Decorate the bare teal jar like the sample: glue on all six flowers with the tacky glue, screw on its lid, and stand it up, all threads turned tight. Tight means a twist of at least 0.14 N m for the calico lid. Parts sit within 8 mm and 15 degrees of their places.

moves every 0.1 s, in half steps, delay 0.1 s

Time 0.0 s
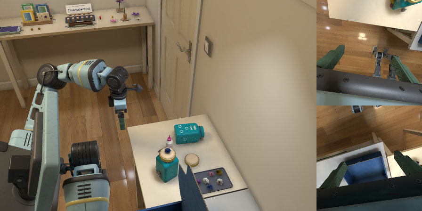C541 R450710374501600501483499599110e458685303 L460717472500600499516499401110e388676494

hold
R500496500e506504505 L500496500
R498486500e515510513 L498486500e496486498
R498474500e518506518 L498472500e494472495
R498464500e514496519 L498460500e495460493
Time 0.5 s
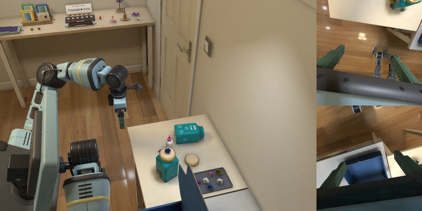C541 R450706374501600501483499599110e460686305 L460712472501600499516499401110e387673493

R498452500500500498500e507478515 L500452500500500498500e497454492
R500444500e495462510 L500446500e497452490
R500450500e492456503 L500450500e499456492
R500460500e492458499 L500458500e501460494
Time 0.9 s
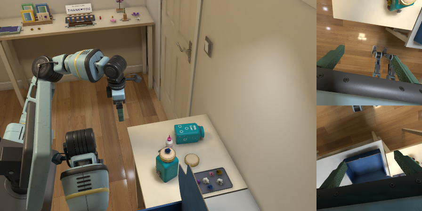C541 R449695374501600501483499599110e460679307 L459701472501600499516499401110e387663491

R500464500e492460497 L500462500e498460496
R500462500e494460497 L500462500e498460496
R500458500e492458499 L500460498e498458496
R500458500e492458499 L498458498e497456494
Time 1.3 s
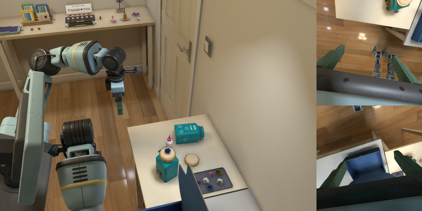C541 R449685374501600501483499599110e458670307 L459692471501600499516499401110e386654490

R500460500e492460499 L498460500e496458496
R500458500e492458499 L500456500e498458496
R498458500e492458499 L500458500e499456494
R500460500e492460499 L500460500e499456494
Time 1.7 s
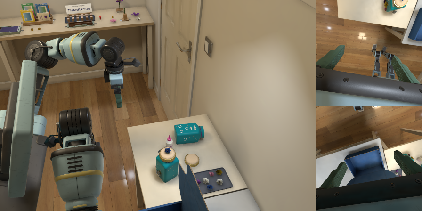C541 R449676374501600501483499599110e457660307 L459682472501600499516499401110e386644489

R502462500e492462499 L502462500e499458494
R502466500e494464499 L502468500e500460496
R502476500e494468495 L502478500e500460498
R504492500500500502500e498482496 L504492500500500502500e502474500
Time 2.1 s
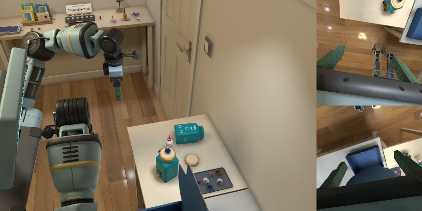C541 R450670374501600501483499599110e455653306 L460676472501600499516499401110e385635488

R504502500 L504502500
hold
hold
hold
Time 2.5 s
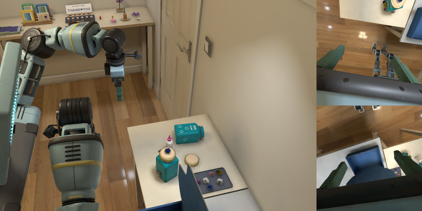C541 R450671374500600501483499599110e456652306 L460677472500600499516499401110e386634488

hold
B504502499
L500500500 B515506498
B527512496
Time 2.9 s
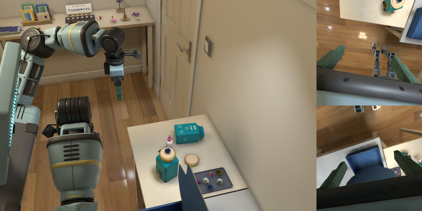C541 R451670374501600501484499599110e458652307 L461676472501600500516499401110e389634489

B533514496
B528512496
B514506498
hold
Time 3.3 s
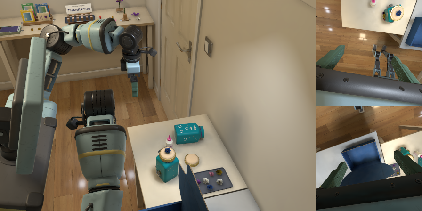C541 R465671382500600500485500599110e467652313 L476678479500600499515499401110e401634496

B499499500
B500500500
B502501500
B504502500
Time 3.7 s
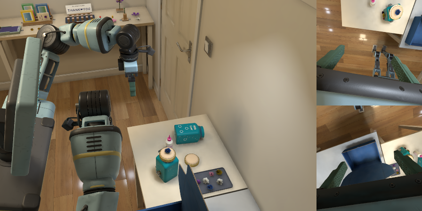C541 R463671381500600501485499599110e467652313 L475677479500600499515499401110e400634496

B505502499
B506503499
B506503499
B507503499
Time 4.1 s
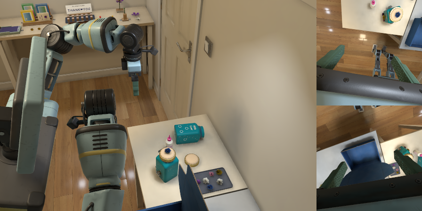C541 R465670382501600501485499599110e469652314 L476676479501600499515499401110e403634497

B507503499
B508503499
B508503499
B509504499
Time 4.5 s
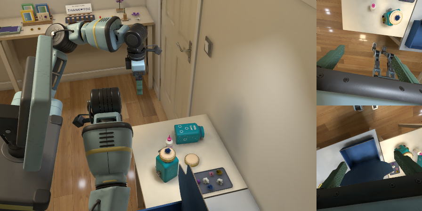C541 R468670383500600501485499599110e472652316 L480676481500600499514499401110e406634499

B509504499
B509504499
B509504498
B510504498
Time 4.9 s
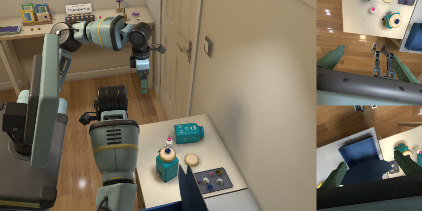C541 R472670385500600501486499599110e476652318 L484677483500600499514499401110e411634501

B510504499
B510505499
B510505499
B509504498
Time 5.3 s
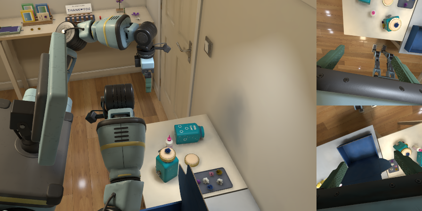C541 R477670388500600501486499599110e479652320 L489677486500600499514499401110e415634504

B509504498
B509504499
B509503499
B508503499
